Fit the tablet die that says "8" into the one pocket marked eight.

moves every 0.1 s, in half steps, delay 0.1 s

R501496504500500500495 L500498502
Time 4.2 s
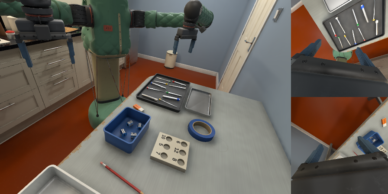C535 R427554361500600500587500549110e315516418 L558562460500600500413500451110e616524571

R508502500500504500500
R521510493498510500483
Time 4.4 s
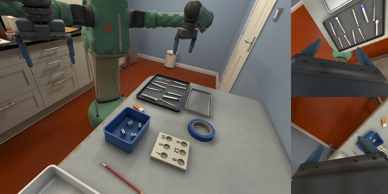C535 R428555361500600500588500548105e315516418 L558562460500600500413500451110e616524571

R544522485496520501500
R568534477496530499487 L501498504
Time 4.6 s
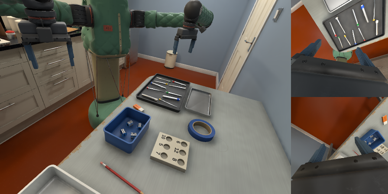C535 R431557359500600499591501542093e319516416 L558562460500600500413500451110e616524571

R585546471496538499500
R593550467496542499486
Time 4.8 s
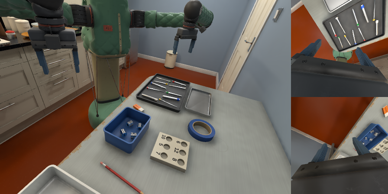C535 R440562356500600498596501529080e327517412 L559562460500600500413500451110e616524571

R593550467494544499500e606508462
R593550467494544499487e611508465
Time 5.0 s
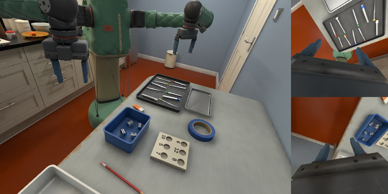C535 R450568352499600497599501514066e335517409 L559562460500600500413500452110e616524571

R597552466494544499500e616514467
R597552466494544499488e618522471 L499496502
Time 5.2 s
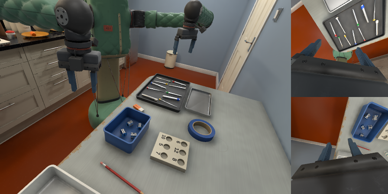C535 R457572349498600496600502502053e341517407 L559562460500600500413500451110e616524571

R594554464494544499500e621526474
R592558465492544500495e621528481
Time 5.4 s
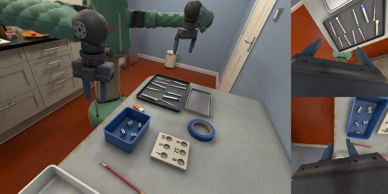C535 R470579344497600494598502482041e357520404 L559562460500600500413500451110e616524571

R582562465493538498500e614534484
R576568467493534498500
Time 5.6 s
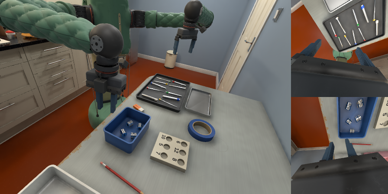C535 R477584341496600492596502471036e362521403 L559562460500600500413500451110e616524571

R555560472496526499500
R539548482496518499500
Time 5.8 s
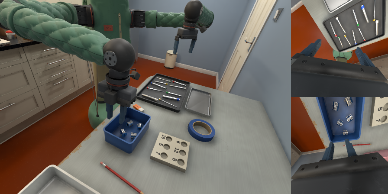C535 R486593337495600492591501459036e375526401 L559562460500600500413500451110e616523572

R518526489
R503508495
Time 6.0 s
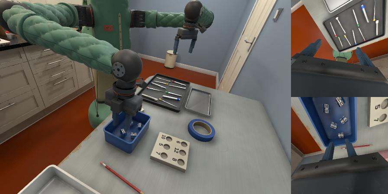C535 R488597336495599491590500456036e379527401 L559562460500600500413500451110e616523572

R498500500500500500500
hold
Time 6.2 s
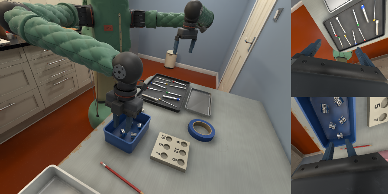C535 R488597335495599491590500456036e379528401 L559562460500600500413500451110e616523572

hold
R498510499
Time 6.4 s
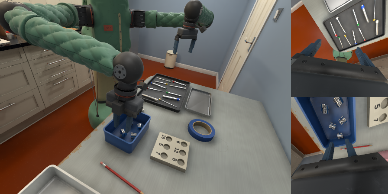C535 R488597336495599491590500456036e379528401 L559562460500600500413500451110e616523572

R497526497
R497542497
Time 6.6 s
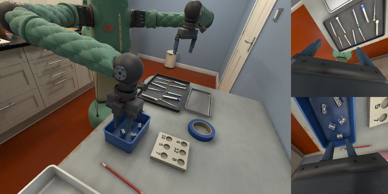C535 R489600335495599491590500456036e380529401 L559562460500600500413500451110e616523572

R499548494
R497552495
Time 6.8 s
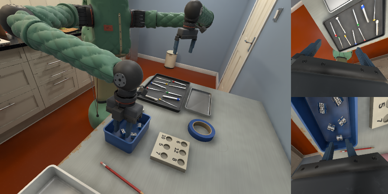C535 R489605334495599491590500456036e381532401 L559562460500600500413500451110e616523572

R495552495
R495544497
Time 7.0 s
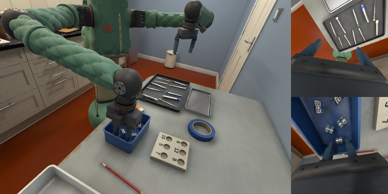C535 R488610334495599491590501455036e381533401 L559562460500600500413500451110e616523572

R496530499
R496516499
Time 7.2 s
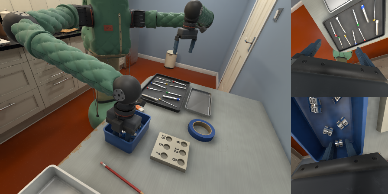C535 R488615334495599491590501456036e381537401 L559562460500600500413500451110e616523572

R498504500
hold
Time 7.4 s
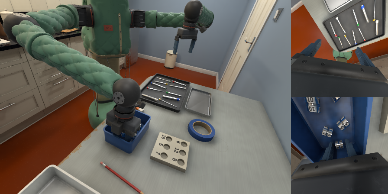C535 R488616333495599491590500456036e381537401 L559562460500600500413500451110e616523572

R499496502500500500464
hold
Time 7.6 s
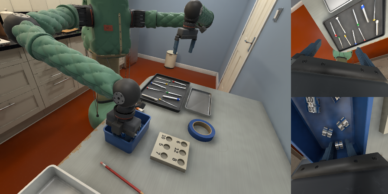C535 R488616334495599491590500456036e382537401 L559562460500600500413500451110e616523572

hold
hold
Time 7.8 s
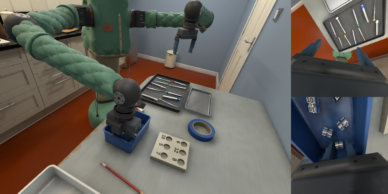C535 R488616334495599491590501456022e382537401 L559562460500600500413500451110e616523572

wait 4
R496496501
R494494501
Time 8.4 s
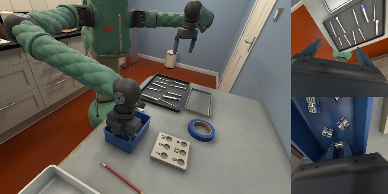C535 R488616334495599491590501456022e382537401 L559562460500600500413500451110e616523572

hold
hold
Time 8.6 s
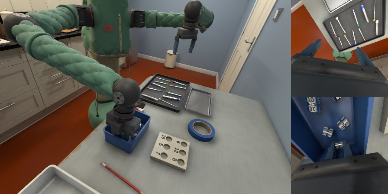C535 R488615334495599491590500456022e381537401 L559562460500600500413500451110e616523572

hold
R499476504
R499454506
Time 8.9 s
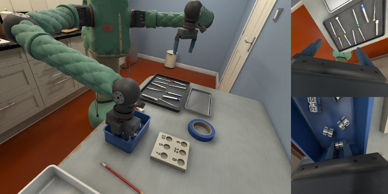C535 R488615334495599491590501456022e381536401 L559562460500600500413500451110e616523572

R502430510
R504420516e517468502
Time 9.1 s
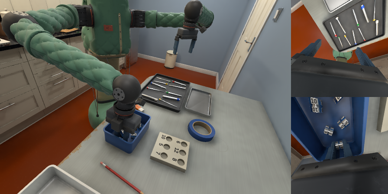C535 R488610334495599491590500455022e380533401 L559562460500600500413500451110e616523572

R515416527500498500500
R528428540500496500500
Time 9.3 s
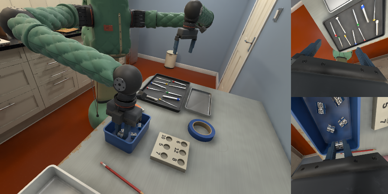C535 R489601336495599490590500456022e380528401 L559562460500600500413500451110e616524572

R548452562500492500500
R558480576500490500500
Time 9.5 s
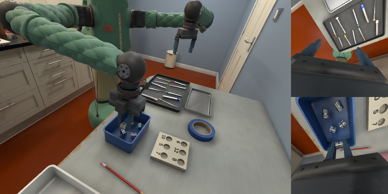C535 R493594341495599490590500457022e381526401 L559562460500600500413500451110e616524572

R566494585500490500500
R566496583500490500500
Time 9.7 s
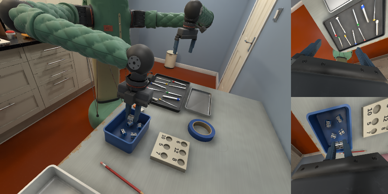C535 R500594349496599490592500461022e385525402 L559562460500600500413500451110e616524571

R564498583502488500500
R564504583501488498500e561504506
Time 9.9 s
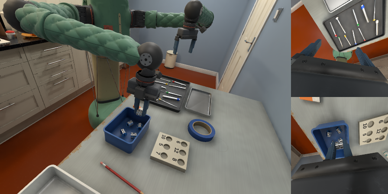C535 R507594357496599490593500464022e389525402 L559562460500600500413500451110e616524571

R555524573500490498500e557518505
R542546554500492500500e550534504
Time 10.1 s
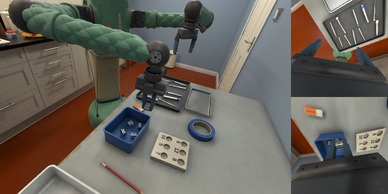C535 R514595366497599490595500468022e393525402 L559562460500600500413500451110e616524571

R522570532500494500500e542544502
R508576515
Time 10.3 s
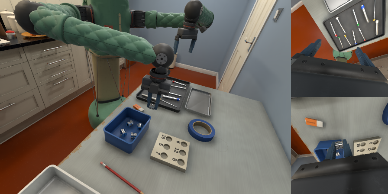C535 R518601371497599490596500471022e396528403 L559562460500600500413500451110e616524571

R499560504500498498500
R498536500
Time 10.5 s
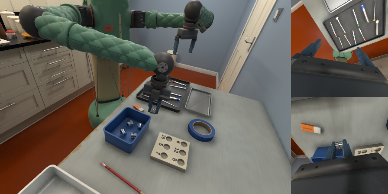C535 R518609372497599490596500472022e397532402 L559562460500600500413500451110e616524571

R496516501
R496504501
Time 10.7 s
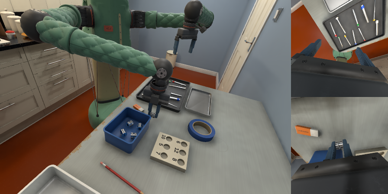C535 R518613372497599489596500472022e397533402 L559562460500600500413500451110e616524571

R498496500
hold
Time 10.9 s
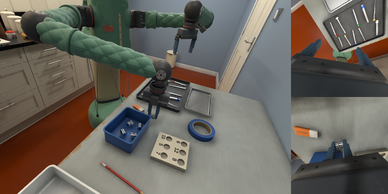C535 R518613372497599489596500472022e397533402 L559562460500600500413500451110e616524571

R498498500
R496506501
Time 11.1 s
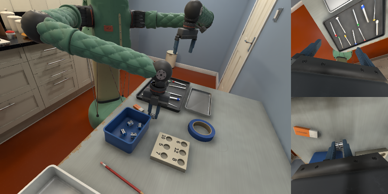C535 R518613372497599489596500472022e397533402 L559562460500600500413500451110e616524571

R496514501
R498516500
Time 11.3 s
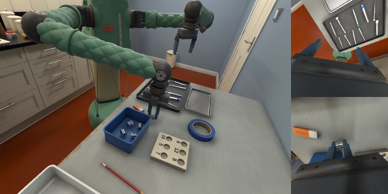C535 R518615372497599489596500472022e397534402 L559562460500600500413500451110e616524571

R498514500500500500518
hold
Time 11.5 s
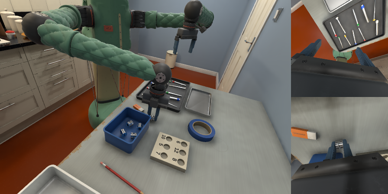C535 R518616372497599489596500472022e397535402 L559562460500600500413500451110e616524571

hold
hold
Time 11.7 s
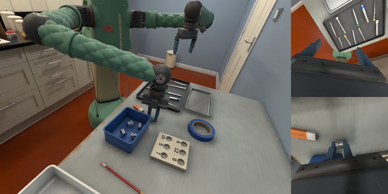C535 R518617372497599489596500472040e397535402 L559562460500600500413500451110e616524571

hold
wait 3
R499480502497518505500
